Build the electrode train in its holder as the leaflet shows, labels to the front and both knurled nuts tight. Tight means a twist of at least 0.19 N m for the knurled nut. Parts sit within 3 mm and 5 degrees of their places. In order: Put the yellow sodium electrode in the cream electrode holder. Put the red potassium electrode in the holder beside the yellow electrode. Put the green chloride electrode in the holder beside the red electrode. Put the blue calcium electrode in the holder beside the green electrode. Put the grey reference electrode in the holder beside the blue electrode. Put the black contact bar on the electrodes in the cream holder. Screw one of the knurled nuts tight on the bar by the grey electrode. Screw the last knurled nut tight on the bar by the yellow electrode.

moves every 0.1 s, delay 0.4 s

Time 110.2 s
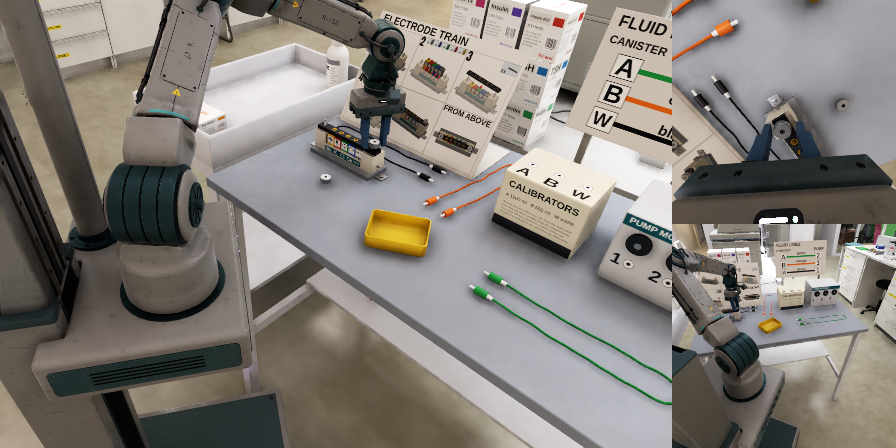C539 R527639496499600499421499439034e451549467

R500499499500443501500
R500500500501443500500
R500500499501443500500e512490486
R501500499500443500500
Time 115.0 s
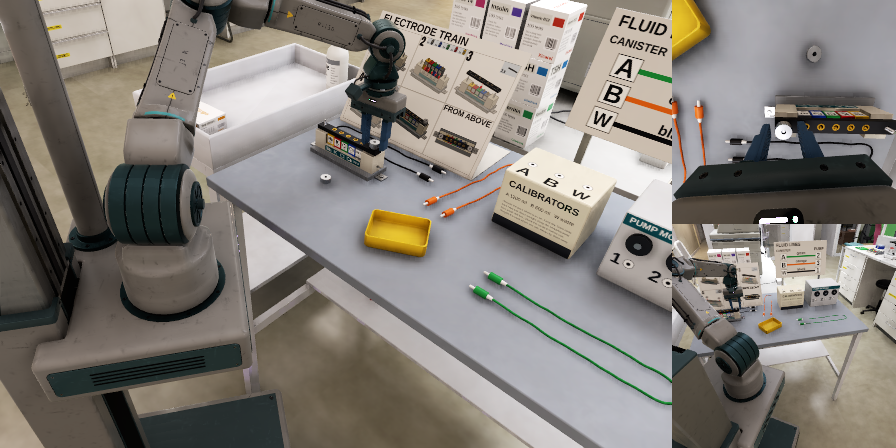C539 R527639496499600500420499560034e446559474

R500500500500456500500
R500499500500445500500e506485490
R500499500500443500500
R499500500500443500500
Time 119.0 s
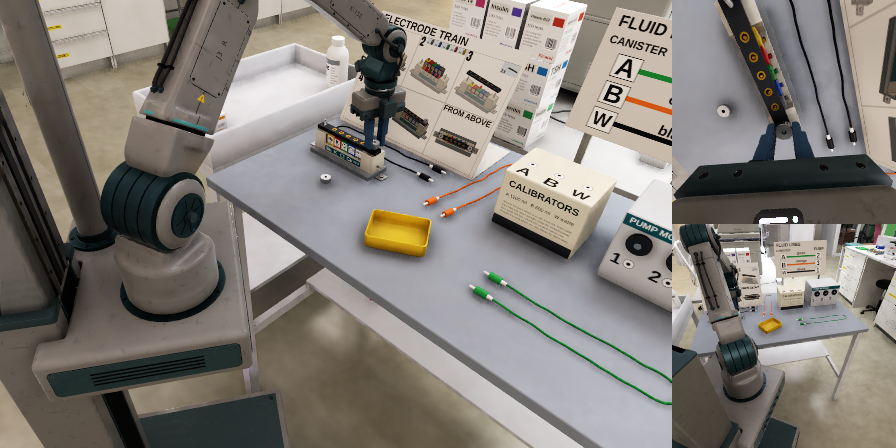C539 R528639496500600500595500531022e469536448

R498500498500557501500e486507514
R498500498500556501500
R498500498499556501500
R497500498499557501500
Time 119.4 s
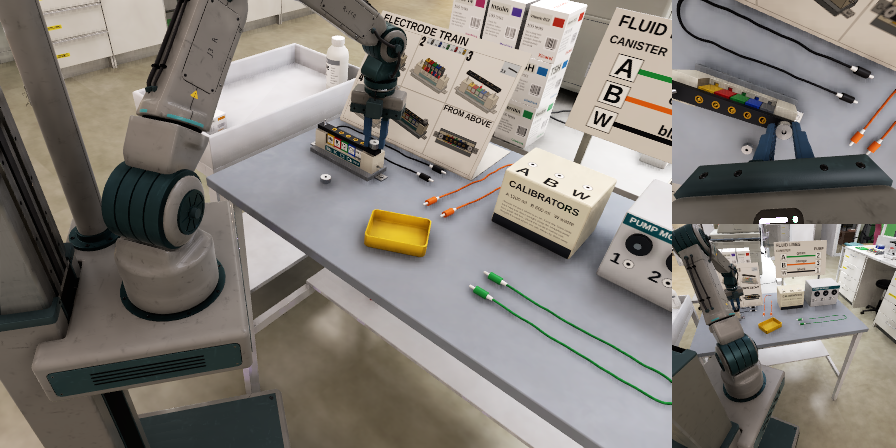C539 R528639496500600500580500440022e464538453

R497500499499557501500e486511514
R497500499499557501500
R497500499499557501500
R497500499500556501500e487514515
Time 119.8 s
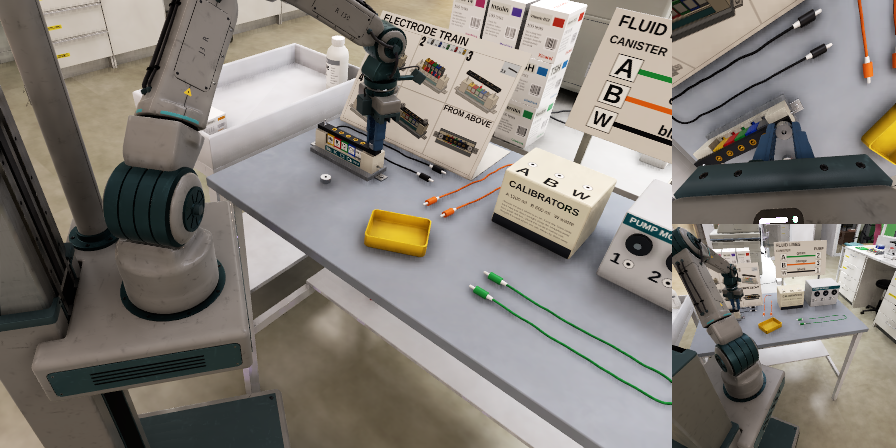C539 R528639496500600500519500402022e458541459

R498500500500556501500
R498500500499557500500
R498500500499557500500
R498500500500556501500e490517513
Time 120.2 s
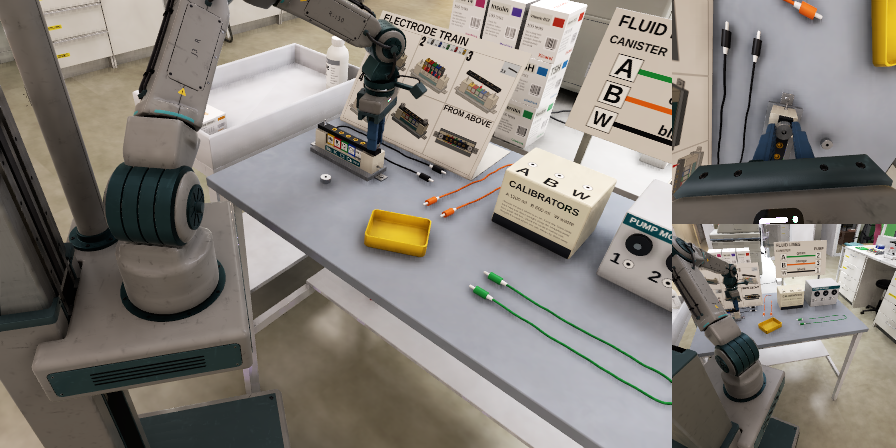C539 R528639496500600500439500421022e453547465

R499500500500556501500
R499500500500557500500
R499500500500553500500
R499500501500533500500
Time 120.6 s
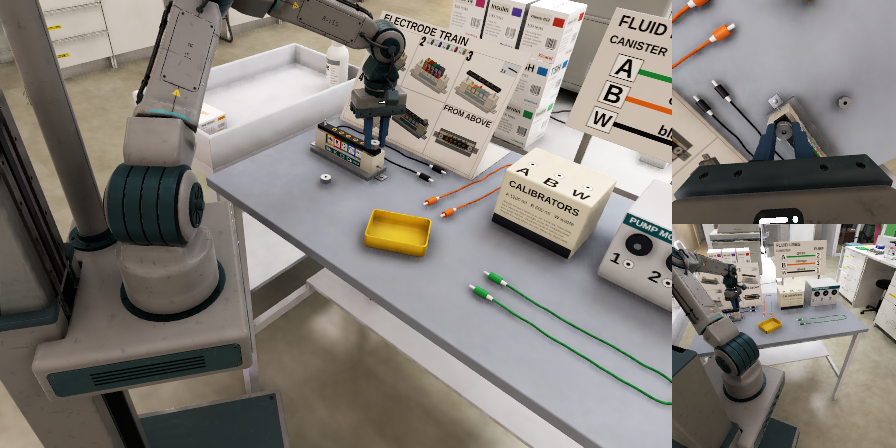C539 R528639496500600500400500493022e448553470

R499500501500512500500
hold
hold
R499500501500499500515
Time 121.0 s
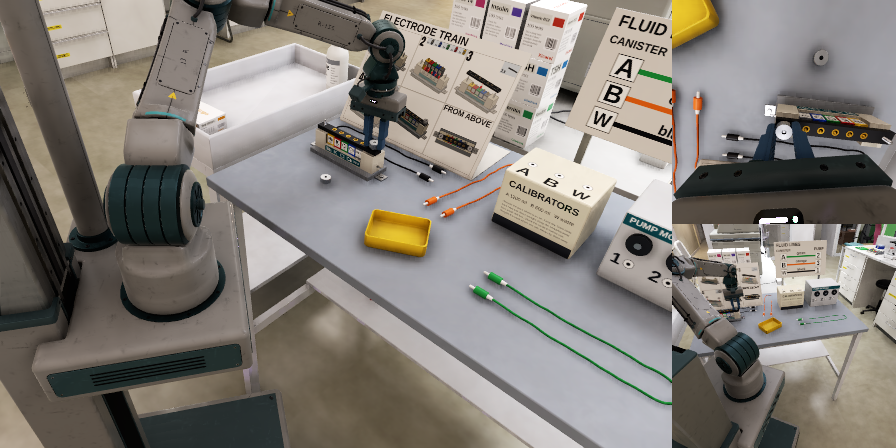C539 R527639496500600500420500559022e446559474

R499500501500499500512
hold
hold
R500500499500496500500e500502502
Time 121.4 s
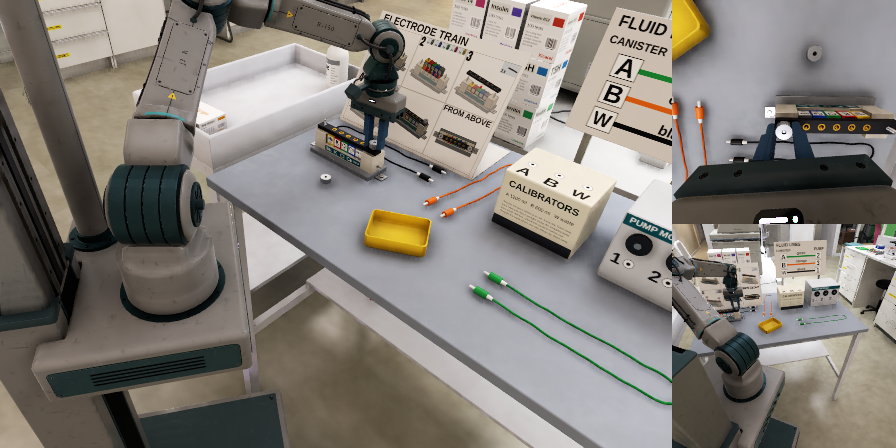C539 R527639497499600500421500561035e446559474

R500500499500476500500e502496498
R499500500500455500500
R500500499500446500500
R500500499500444500500e509485489
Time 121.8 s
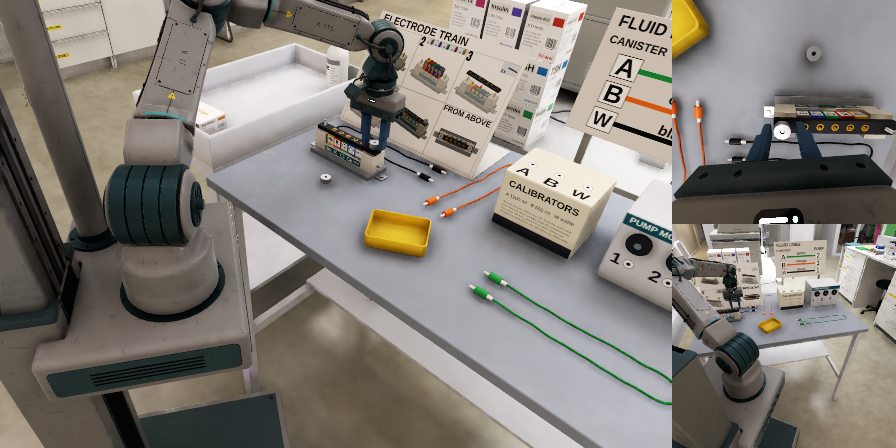C539 R527639497500600500417500555034e445559474

R500500499500443500500
R499499499500443500500
R500499499500443500500e510486487
R500499499500443500500
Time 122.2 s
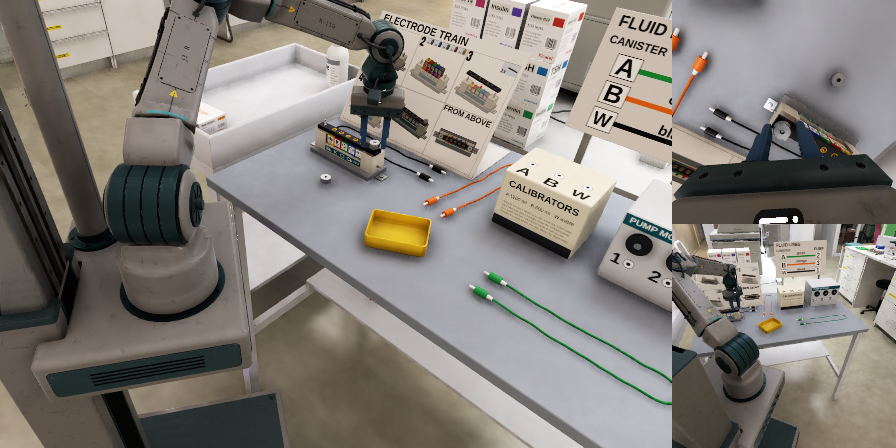C539 R527639497500600500401500489034e448553470

R500500500500444500500
R500499499500444500500e511488487
R500499499500443500500
R500500499500443500500
